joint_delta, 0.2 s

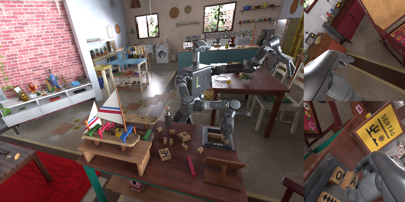R joints 78 39 -84 92 47 -110 95, 506 -291 1006, -21 -15 -96, 60 -80 0, 22, tips 15 21 124, 15 72 125, 6 45 63, -10 42 56, -22 42 51. L joints 97 27 -46 75 55 -108 31, 568 208 1343, 0 0 -100, -100 0 0, 96, tips 15 12 123, 21 -106 124, 4 -106 125, -13 -107 122, -28 -104 102. Torso joints 386. Base. Camera 891 -1081 1710, -76 47 -45, 56 82 -10

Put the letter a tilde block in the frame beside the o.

R500503500501500501499485t500509498i501490498m500501500r500500500l501499501 B500500500
